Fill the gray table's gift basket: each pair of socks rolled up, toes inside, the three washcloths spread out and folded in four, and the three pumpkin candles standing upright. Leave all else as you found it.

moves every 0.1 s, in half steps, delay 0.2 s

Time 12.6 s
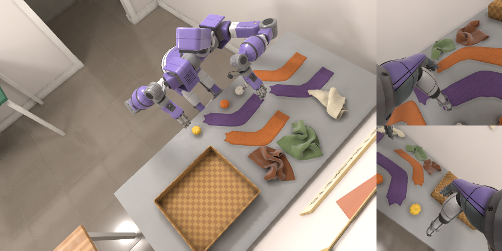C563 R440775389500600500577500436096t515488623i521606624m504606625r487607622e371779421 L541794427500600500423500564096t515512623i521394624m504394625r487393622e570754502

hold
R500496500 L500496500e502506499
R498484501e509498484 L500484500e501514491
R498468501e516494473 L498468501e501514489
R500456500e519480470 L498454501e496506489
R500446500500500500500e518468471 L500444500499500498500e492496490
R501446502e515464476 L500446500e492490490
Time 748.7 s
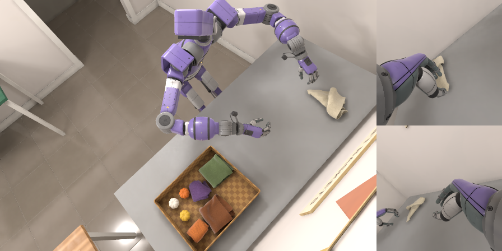C563 R549782374563547561570500428023t515528625i521566625m504565625r487566622e427755373 L618805446510599486443517581036t515479624i521427625m504427625r487427622e578767544

R500500500 L531554479505478503500t500501500
L531550479503478503500t500501500i500499500m500499500r500499500
L530548482503480503500t500501500i500499500m500499500
L528550482505480503500
L519544487505486503500
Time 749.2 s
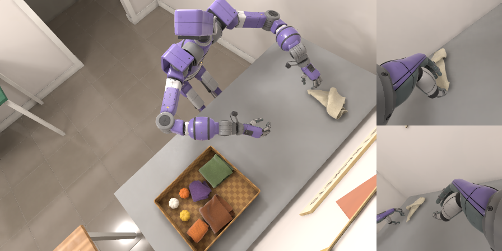C563 R549782374563547561570500428023t515528625i521566625m504565625r487566622e427755373 L624815442509599490431513571038t515480624i521426625m504426625r487426622e579772536

L506534494
L502528499503500501500
L501526502503500503500t500499500i500502500m500502500r500502500
L500520500t501495500m500501500r500506500
L501514497t500498500m500502500r500502500
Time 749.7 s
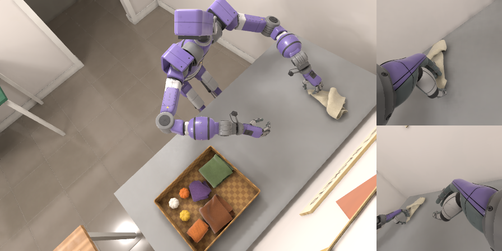C563 R549782374563547561570499428023t515528625i521566625m504565625r487566622e427755373 L628825440507600495426509566039t515480624i521426625m504426625r487425622e578776529

Lt500498500i500501500r500505500
L501502497499500498500t501492498i500505499m500503499
Lt500497500i500504500m500504500r500503500
L500502500499500498500t500500501i500501500m500501500r500502500
L500502500497500499500t500495500i500503500m500502500r500502500
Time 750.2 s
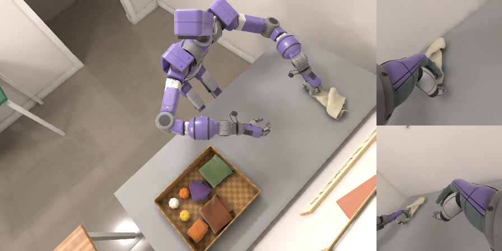C563 R549782374563547561570499428023t515528625i521566625m504565625r487566622e427755373 L628827440507600495425508566029t516473623i521430625m504429625r487432622e578777528

L500502500497500497500t500498500i500503500m500504500r500505500
L500502500496500495500t500496500i500504500r500504500
L499502503496500495500t499497500i500504500m500504500r500505500
L499502503494502494500i500504500m500504500
L498502501494502494500t500497500i500504500m500504500r500505500
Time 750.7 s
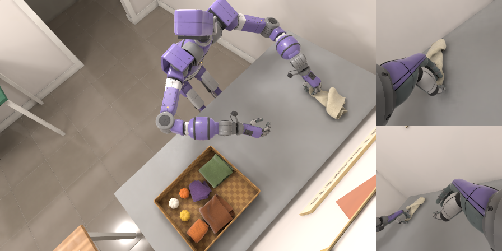C563 R549782374563547561570500428023t515528625i521566625m504565625r487566622e427755373 L628827439510599492426512566021t515470624i521434625m504434625r487437622e577778529

L498502501494500494500t500497500i500504500m500504500
L499502503494500494500t500497500i500504500m500504500r500505500
L499502503494500494500t500497500i500505500m500505500r500506500
L498502501496500495500t500497500i500505500m500505500r500506500
L500500500497500497500t500497500i500505500m500505500r500506500
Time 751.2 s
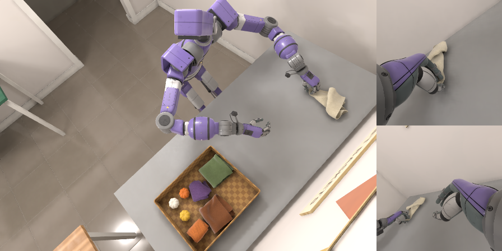C563 R549782374563547561570500428023t515528625i521566625m504565625r487566622e427755373 L628827440515598487427520566011t515465624i521440625m504440625r487444622e576780532

Lt500496500i500506500m500505500r500506500e503494503
Re502494499 Lt500495500i500506500m500505500
L500500500t500494500i500507499m500506500
R500500500 L500500500t500493499i500508498m500507499
Lt501497499i500508498m500508499
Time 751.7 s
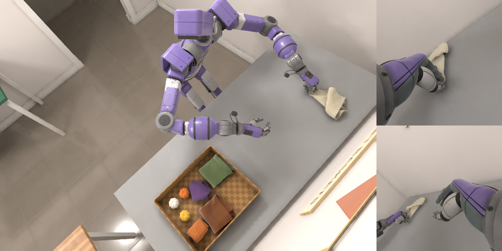C563 R549782374563547561570499428023t515528625i521566625m504565625r487566622e427755373 L628827440517597485428523565004t514464625i521445627m504445626r487453622e576779534

Lt502487496i499508497m501505497
Lt503478493i498511496m501507496
Lt503471489i497514494m501508495
hold
Li499516493
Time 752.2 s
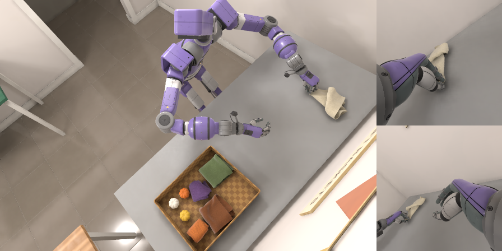C563 R549782374563547561570500428023t515528625i521566625m504565625r487566622e427754373 L628827440517597485428523565000t514463625i521448626m504448626r487453622e576779534

hold
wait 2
L500498500
L500494500
L500488500
L501476497
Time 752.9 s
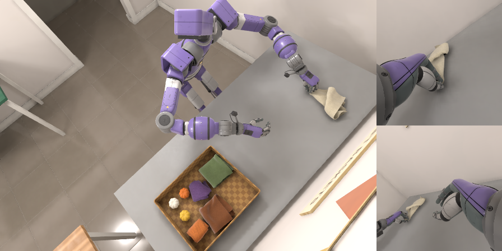C563 R549782374563547561570499428023t515528625i521566625m504565625r487566622e427754373 L628827440517597485428523565000t512463625i517447626m503448626r487453622e576779534

L501464496
L500448494500502500500
L499436492
L497428491500504500500
L496426489
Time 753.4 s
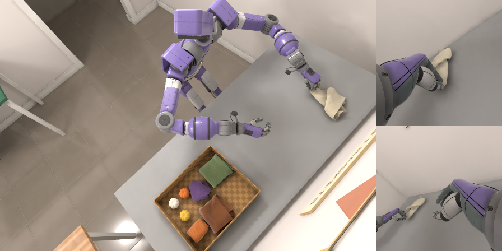C563 R549782374563547561570499428023t515528625i521566625m504565625r487566622e427754373 L628816438517597485428523566000t512463625i517447626m503448626r487453622e578775534

L499426490500504500500
L499426490
L496426489500502500500
L490426484502502499500
L483432482504502499500e513468481
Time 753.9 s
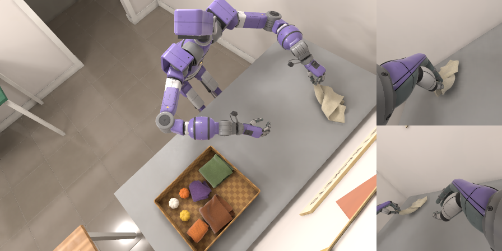C563 R549782374563547561570500428023t515528625i521566625m504565625r487566622e427754373 L627799436517597484430523567000t512463625i517447626m503448626r487453622e580770532

L478432480506502498500
L472434480508502497500
L470434479508502499500
L469434477508502499500
L469436477508502499500
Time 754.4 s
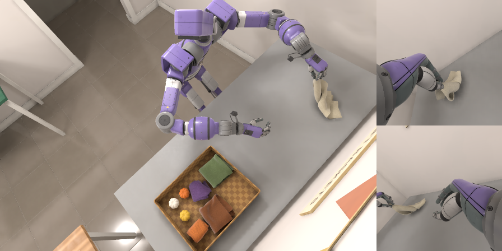C563 R549782374563547561570499428023t515528625i521566625m504565625r487566622e427754373 L621779431518598489432521570000t512463625i517447626m503448626r487453622e583760524

L470438479508502499500
L467434477508502499500
L466434475508500499500
L466436475508500499500e497452454
L464440476506502504500e495454461
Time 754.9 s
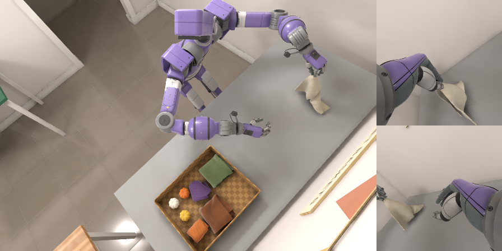C563 R549782374563547561570499428023t515528625i521566625m504565625r487566622e427754373 L614764426519598495433517572000t512463625i517447626m503448626r487453622e584753516

L460442475501504510500
L456450477497504516500
L453452474492502520500
L451454472491502522500
L449458475491504524500
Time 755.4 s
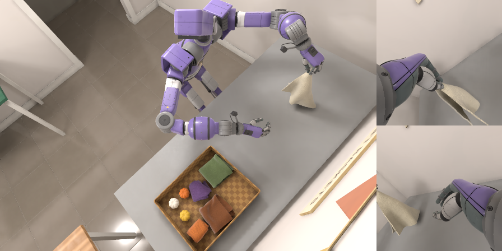C563 R549782374563547561570500428023t515528625i521566625m504565625r487566622e427754373 L603749419510599496433510574000t512463625i517447626m503448626r487453622e583743505

L449458475489504525500
L451458474489504525500
L454462476491504522500
L461468479493504517500
L474478486494502513500
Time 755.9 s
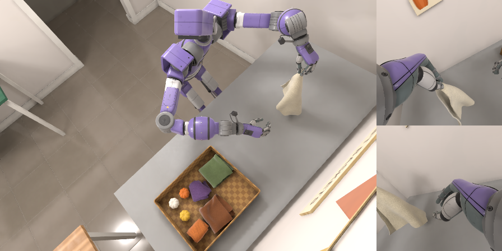C563 R549782374563547561570500428023t515528625i521566625m504565625r487566622e427754373 L589738412489598487434503575000t512463625i517447626m503449626r487453622e580739497

L482484491497502509500
L492492496497500505500
hold
hold
L500500500
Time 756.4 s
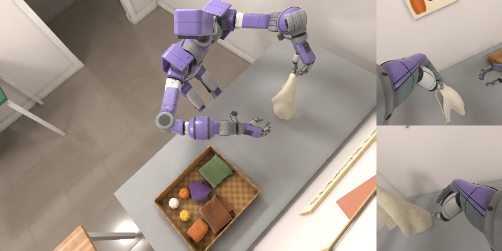C563 R549782374563547561570499428023t515528625i521566625m504565625r487566622e427754373 L583734409480597483435500576000t512463625i517447626m503449626r487453622e578736493

hold
hold
hold
hold
hold
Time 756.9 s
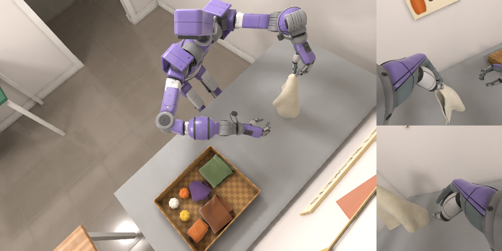C563 R549782374563547561570500428023t515528625i521566625m504565625r487566622e427754373 L584734409480597483435500576000t512463625i517447626m503449626r487453622e578737493

hold
hold
hold
hold
hold
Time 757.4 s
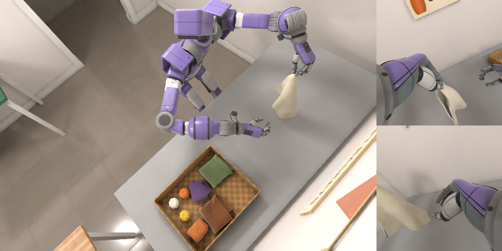C563 R549782374563547561570500428023t515528625i521566625m504565625r487566622e427754373 L584734409480597483435500576000t512463625i517447626m503449626r487453622e578737493

hold
hold
hold
hold
hold
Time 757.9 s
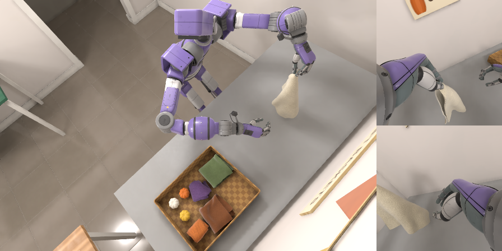C563 R549782374563547561570500428023t515528625i521566625m504565625r487566622e427754373 L584734409480597483435500576000t512463625i517447626m503449626r487453622e578737493

hold
hold
hold
hold
hold
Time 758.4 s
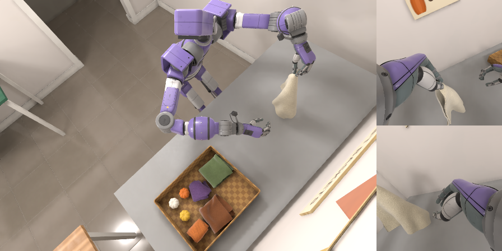C563 R549782374563547561570500428023t515528625i521566625m504565625r487566622e427754373 L584734409480597483435500576000t512463625i517447626m503449626r487453622e578737493

hold
hold
hold
hold
hold
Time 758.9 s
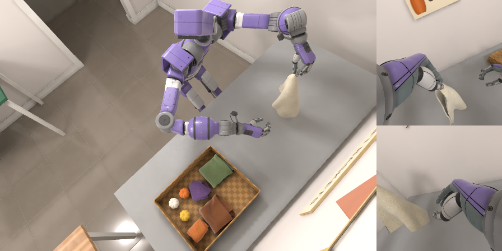C563 R549782374563547561570500428023t515528625i521566625m504565625r487566622e427754373 L584734409480597483435500576000t512463625i517447626m503449626r487453622e578737493

hold
hold
hold
hold
hold
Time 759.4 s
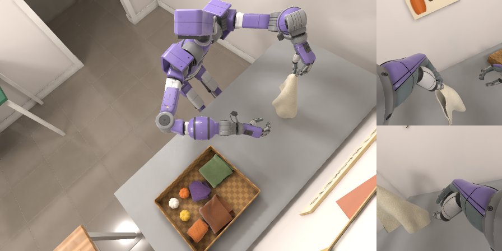C563 R549782374563547561570500428023t515528625i521566625m504565625r487566622e427754373 L584734409480597483435500576000t512463625i517447626m503449626r487453622e578737493

hold
hold
hold
hold
hold
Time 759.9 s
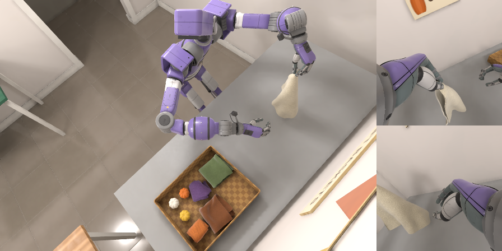C563 R549782374563547561570500428023t515528625i521566625m504565625r487566622e427754373 L584734409480597483435500576000t512463625i517447626m503449626r487453622e578737493

hold
hold
hold
hold
hold
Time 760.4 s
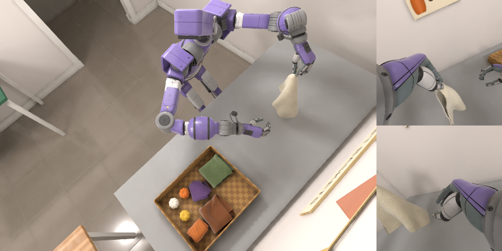C563 R549782374563547561570500428023t515528625i521566625m504565625r487566622e427754373 L584734409480597483435500576000t512463625i517447626m503449626r487453622e578737493

hold
hold
hold
hold
hold
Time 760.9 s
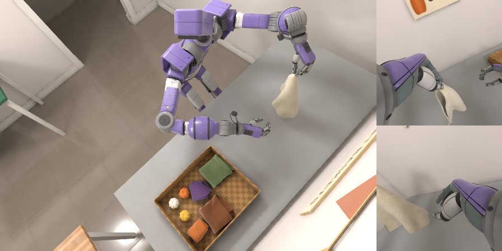C563 R549782374563547561570500428023t515528625i521566625m504565625r487566622e427754373 L584734409480597483435500576000t512463625i517447626m503449626r487453622e578737493

hold
hold
R501500502 L500500500500498500500
R499500504502502499500 L500500500500496500500
R499500509 L500500500500492500500
R498500511502504499500 L498500501500488500500
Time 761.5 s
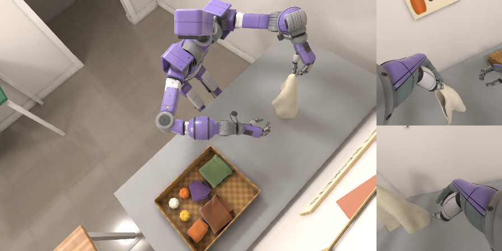C563 R549782374563547561570500428023t515528625i521566625m504565625r487566622e427754373 L584734409480597483435500576000t512463625i517447626m503449626r487453622e578737493

R497502516501506497500 L498500501500482500500
R496502520501506497500 L498500501500480500500
R496502527503506497500 L498498501500476500500
R495500529503506497500e491504503 L500498500500474500500e497488499
R494500527503506497500e489508504 L500500500502474499500
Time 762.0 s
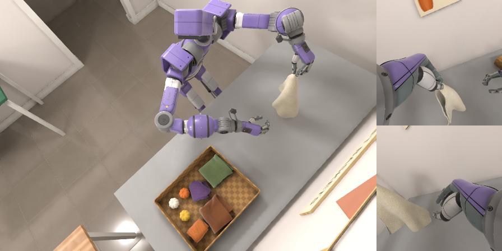C563 R548783378566545559567500426023t515528625i521566625m504565625r487566622e426753373 L583734409482597481426500567000t511463625i517448626m503448626r487453622e578736493

R494502527503506497500 L501500502500472500500
R496502527503506497500 L498500501500472500500
R496500527503508495500 L498498501500474500500e497482497
R496500527503508495500 L498500501500474500500e496472501
R497500528503508497500 L498500501500472500500e496468506
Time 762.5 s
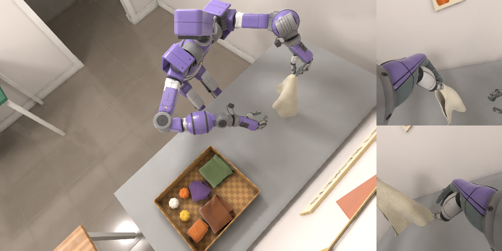C563 R547783385571542557563500422023t515528625i521566625m504565625r487566622e423757374 L583734409487597477412500547000t511463625i517448626m503448626r487453622e577734491

R496500527503506497500 L498498501500472500500e493470498
R496502527503506497500 L500500500500474500500e492468501
R496502527503506497500 L500502500502474499500e491470497
R497502528503508497500 L501502502502472499500e489468498
R496498527503508495500 L497494499499474498500e486462496
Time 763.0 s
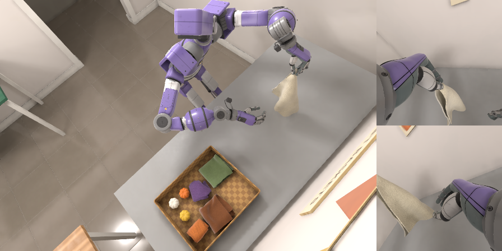C563 R546782391576538553557500418023t515528625i521566625m504565625r487566622e422763376 L583734409493597475403500525000t511463625i517448626m503448626r487453622e576726491

R494506527503506497500 L498504501500474500500e487474492
R496500527503506495500 L497498499500472500500e483468493
R496500527503506495500 L500500500500472500500e482468491
R496500525503506497500 L498498501500476500500e482470491
R497500522501506497500 L498500501500478500500e482472491
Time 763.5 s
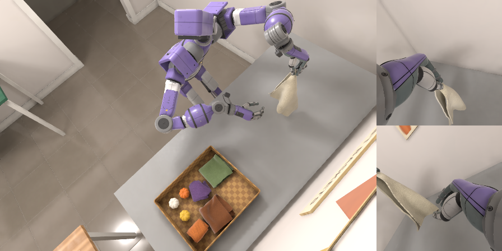C563 R545783398580534549552500415023t515528625i521566625m504565625r487566622e421769378 L583734409500597474400500500000t510463625i517448626m503448626r487453622e572718490

R498500520501506497500 L500500500500482500500
R499500515 L499500498500486500500e487482492
R498500511502502499500 L500500500500490500500
R498500507 L500498500500492500500e491486499
Le494490500
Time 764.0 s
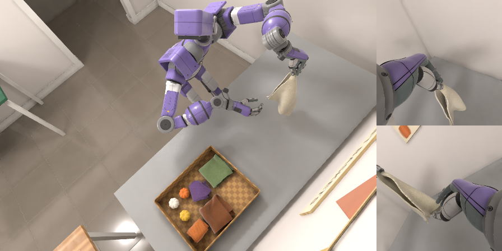C563 R545783404584531545547500412023t515528625i521566625m504565625r487566622e422773379 L583734409505597475402500482000t510463625i517448626m503448626r487453622e568712487

hold
hold
hold
hold
hold
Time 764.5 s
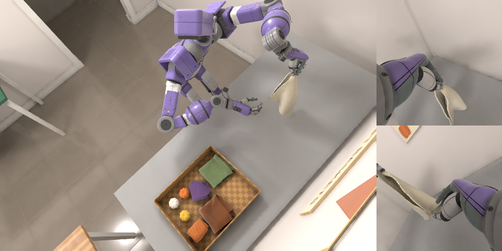C563 R544783405584531545547501412023t515528625i521566625m504565625r487566622e423774380 L583734409506597475402500478000t510463625i517448626m503448626r487453622e567710487

hold
hold
hold
hold
hold
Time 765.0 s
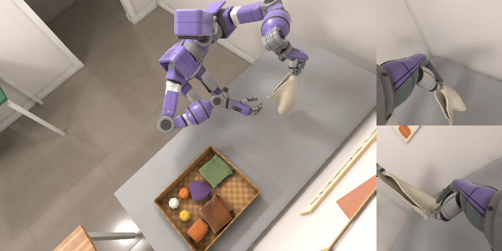C563 R544783405584531545547501412023t515528625i521566625m504565625r487566622e423774380 L583734409506597475402500479000t510463625i517448626m503448626r487453622e567710487

hold
hold
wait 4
R507496502
R514490504
R525482506
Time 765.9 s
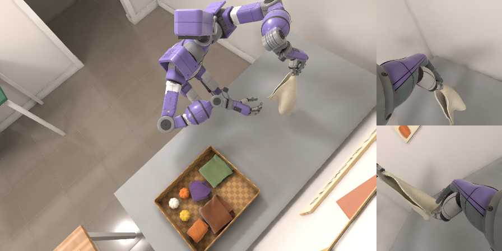C563 R544783405584531545547501412023t515528625i521566625m504565625r487566622e422774380 L583734409505597475402500479000t510463625i517448626m503448626r487453622e567710487

R534474507
R541468507
R543466509
R543468509
R544468511
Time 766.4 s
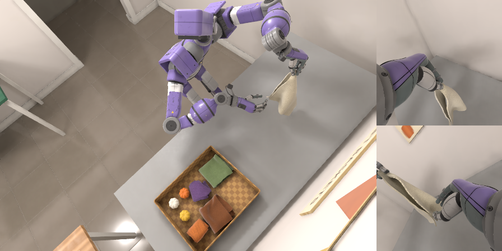C563 R551777406584531545547501412023t515528625i521566625m504565625r487566622e431776378 L583734409506597475402500479000t510463625i517448626m503448626r487453622e567710487

R541472509e556498496
R542478505e552498497
R541490503e545504502
R539500504e542508505
R537504502e536510507
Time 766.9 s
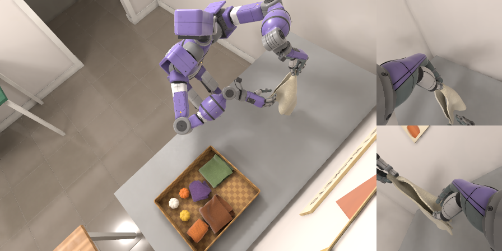C563 R562770408584531545547501412023t515528625i521566625m504565625r487566622e446777377 L583734409506597475402500479000t510463625i517448626m503448626r487453622e567710487

R534508501e532510508
R530506501e528508507
R528506501e525506506
R524506502e523504505
R523506501
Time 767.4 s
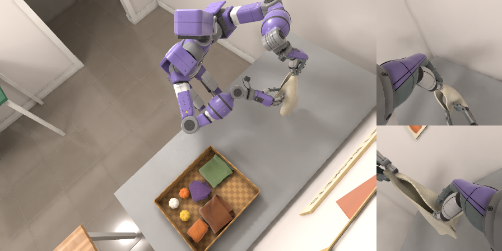C563 R572771409584531545547501412023t515528625i521566625m504565625r487566622e455779379 L583734409506597475402500479000t510463625i517448626m503448626r487453622e567710487

R522504501
R519504500
R513504502
R508504499
hold
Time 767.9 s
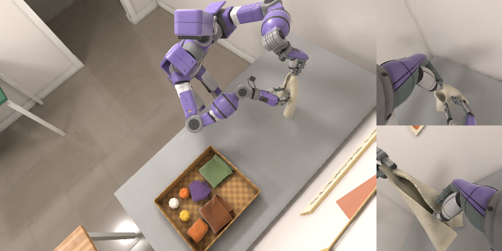C563 R578772409584531545547501412023t515528625i521566625m504565625r487566622e461780380 L583734409506597475402500479000t510463625i517448626m503448626r487453622e567710487

R502500499
hold
hold
hold
hold
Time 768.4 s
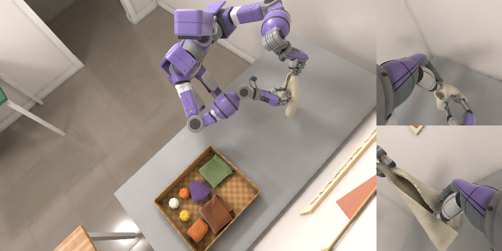C563 R579773409584531545547501412023t515528625i521566625m504565625r487566622e462780380 L583734409506597475402500479000t510463625i517448626m503448626r487453622e567710487

hold
hold
hold
hold
hold
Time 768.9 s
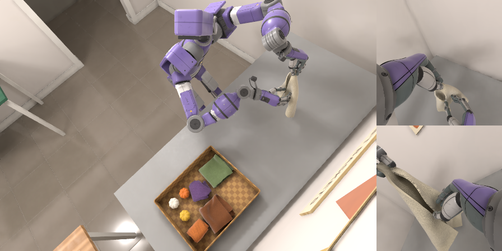C563 R579773409584531545547501412023t515528625i521566625m504565625r487566622e462780380 L583734409506597475402500479000t510463625i517448626m503448626r487453622e567710487

hold
hold
hold
hold
hold
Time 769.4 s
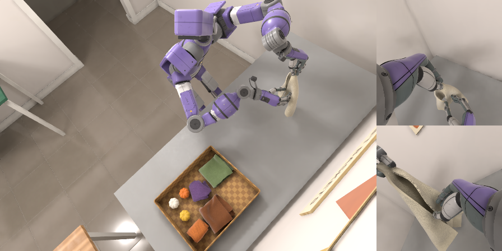C563 R579773409584531545547501412023t515528625i521566625m504565625r487566622e462780380 L583734409506597475402500479000t510463625i517448626m503448626r487453622e567710487

hold
hold
hold
hold
hold
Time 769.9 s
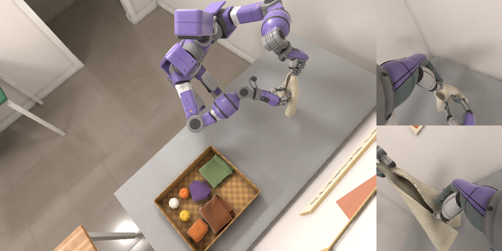C563 R579773409584531545547501412023t515528625i521566625m504565625r487566622e462780380 L583734409506597475402500479000t510463625i517448626m503448626r487453622e567710487

hold
hold
hold
hold
hold
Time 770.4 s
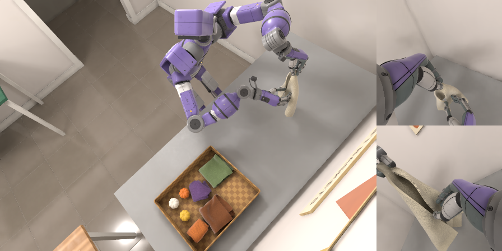C563 R579773409584531545547501412023t515528625i521566625m504565625r487566622e462780380 L583734409506597475402500479000t510463625i517448626m503448626r487453622e567710487

hold
hold
hold
hold
hold
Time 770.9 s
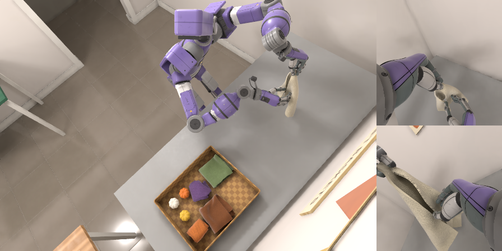C563 R579773409584531545547501412023t515528625i521566625m504565625r487566622e462780380 L583734409506597475402500479000t510463625i517448626m503448626r487453622e567710487

hold
hold
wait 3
R496500501499502498500
R494498500
R487496500500504500500
